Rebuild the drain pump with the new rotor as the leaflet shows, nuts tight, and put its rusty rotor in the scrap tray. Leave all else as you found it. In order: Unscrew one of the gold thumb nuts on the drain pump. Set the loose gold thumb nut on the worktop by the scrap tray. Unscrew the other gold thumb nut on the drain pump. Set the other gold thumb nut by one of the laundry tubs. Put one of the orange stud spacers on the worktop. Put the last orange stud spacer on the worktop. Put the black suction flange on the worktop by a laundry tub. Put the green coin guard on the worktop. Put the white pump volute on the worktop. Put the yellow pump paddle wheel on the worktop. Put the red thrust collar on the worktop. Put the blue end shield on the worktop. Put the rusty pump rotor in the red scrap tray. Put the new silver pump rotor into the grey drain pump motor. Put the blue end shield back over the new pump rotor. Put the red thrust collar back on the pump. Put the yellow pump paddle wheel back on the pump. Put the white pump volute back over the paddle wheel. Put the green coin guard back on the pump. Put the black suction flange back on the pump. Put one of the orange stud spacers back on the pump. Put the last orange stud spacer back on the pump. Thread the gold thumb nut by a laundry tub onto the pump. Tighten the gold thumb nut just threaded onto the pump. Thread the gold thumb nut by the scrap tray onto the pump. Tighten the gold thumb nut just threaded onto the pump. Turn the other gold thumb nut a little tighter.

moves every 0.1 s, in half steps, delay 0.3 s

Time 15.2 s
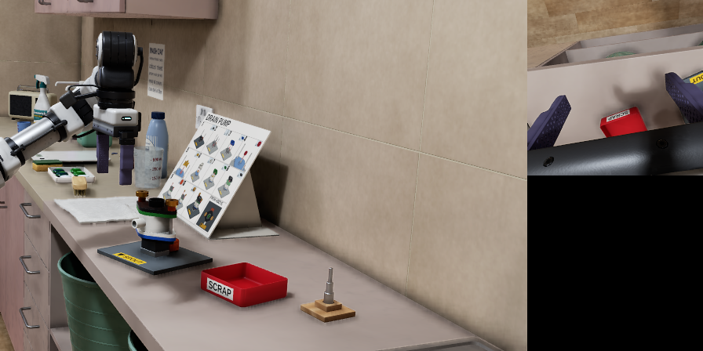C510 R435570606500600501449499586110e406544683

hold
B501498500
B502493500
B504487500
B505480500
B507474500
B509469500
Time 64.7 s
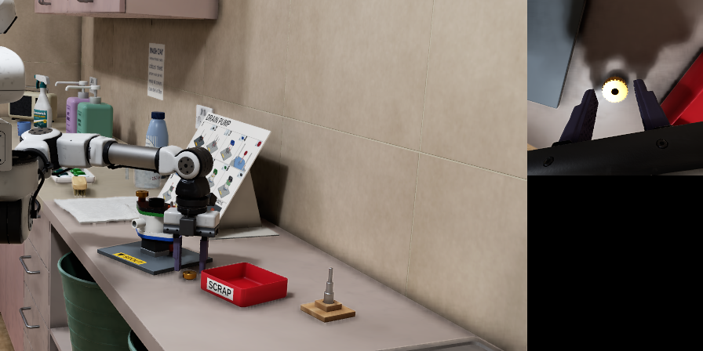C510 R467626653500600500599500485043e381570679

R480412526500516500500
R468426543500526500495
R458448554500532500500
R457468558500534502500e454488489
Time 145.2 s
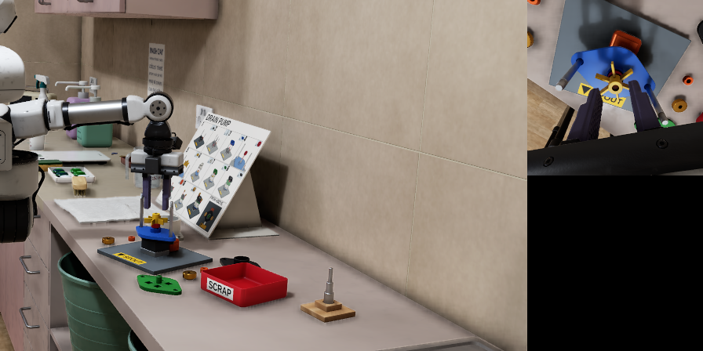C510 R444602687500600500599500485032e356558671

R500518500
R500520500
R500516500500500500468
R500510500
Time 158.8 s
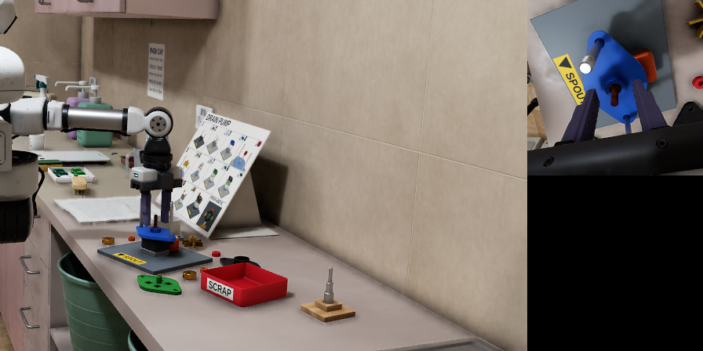C510 R443611687500600500575500566039e356553669

R500516500500500500461
R500510500
hold
R500502500
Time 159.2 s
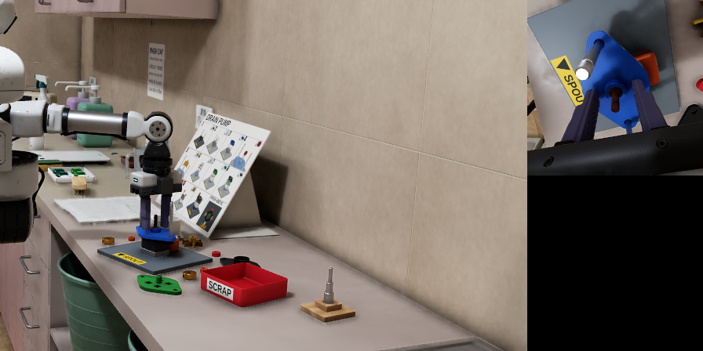C510 R443614687500600500575500566039e355554669

hold
hold
hold
hold
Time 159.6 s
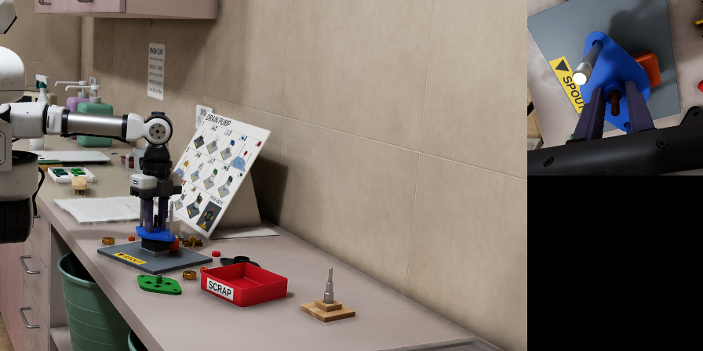C510 R443615687500600500575500566024e355555669

R500488500
R500474500
R500456500
R500444500e503488497
R500438500e505506505
R502438500e508506506
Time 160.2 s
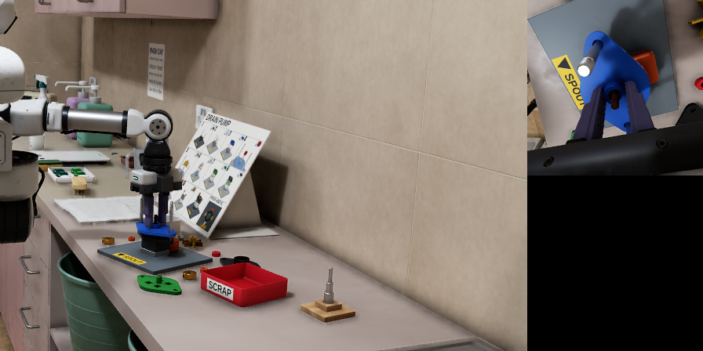C510 R443611687500600500575500566024e355554669

R500436500e508490498
R500436500
R502440501
R511448503500502500500
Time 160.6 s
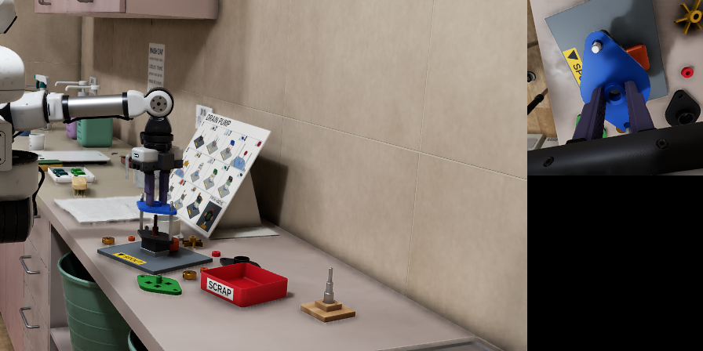C510 R444598687500600500575500566024e356553669

R529474507500506500500
R549504515500508500500
R567530522500512500500
R583540527500514500500
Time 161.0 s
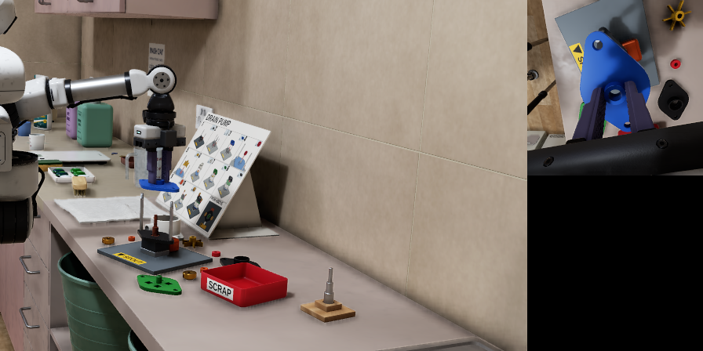C510 R445586688500600500576500565024e359548667

R589544527502516500500
R592544529502516500500
R592544529501516498500
R592544529501516498500
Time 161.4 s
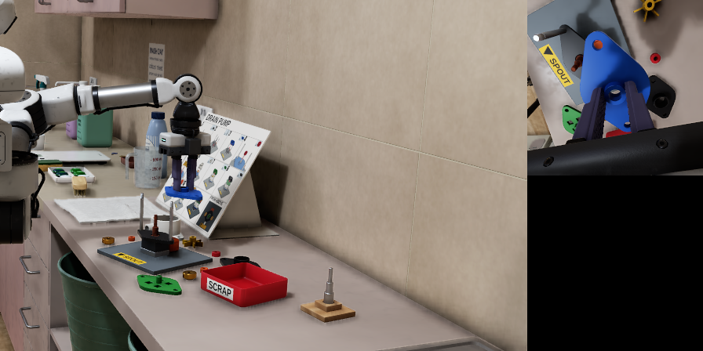C510 R461592692499600499582501558024e373550672

R592544529502516500500
R590544529502516500500
R587550528501516498500
R579556526501514498500
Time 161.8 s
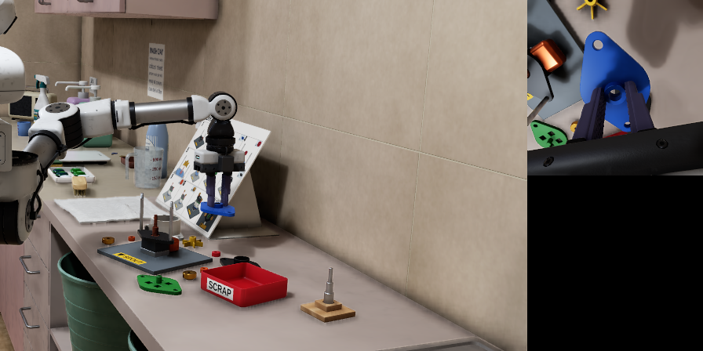C510 R480602699500600499588501547024e392556676

R554570517502508500500
R527580510502504500500
R508570506
R500550502
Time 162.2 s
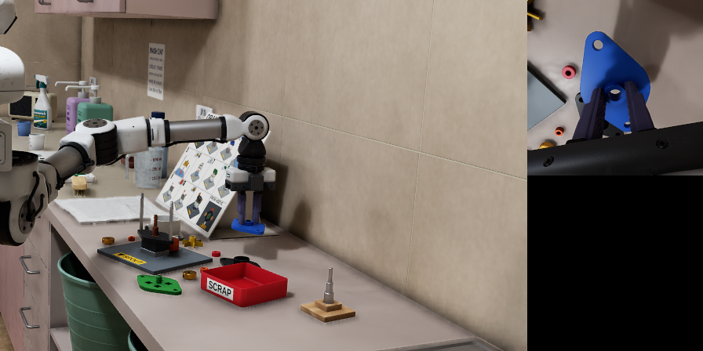C510 R498614704500600500593500537024e412563674

R500532500
R500522500
R498512500
hold
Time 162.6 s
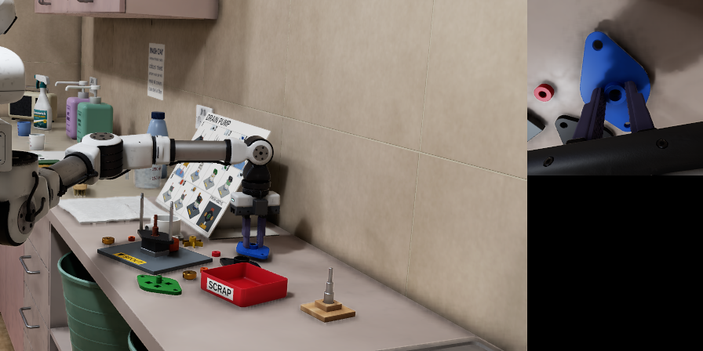C510 R500627705500600500593500536024e415570675

hold
hold
R500504500500500500515
R500502500
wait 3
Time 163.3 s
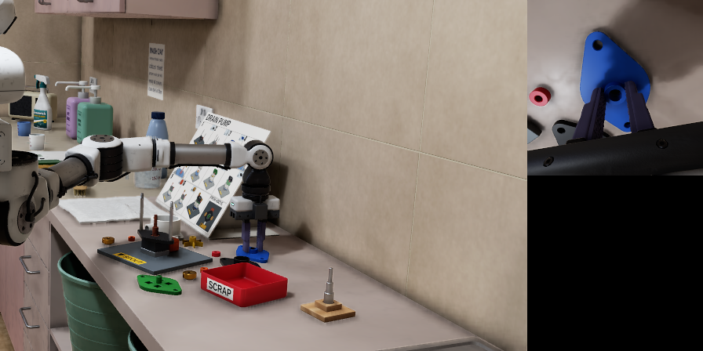C510 R500629705500600500593500536024e415572675

hold
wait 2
R500480500
R498460499
R489442497500504500500
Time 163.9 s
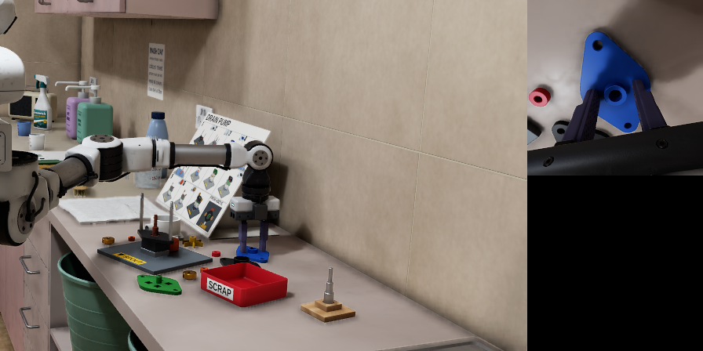C510 R500629705500600500593500537039e415572675

R473436492500508500483
R442444482500516500500
R415460474500522500500
R402468471498526500500
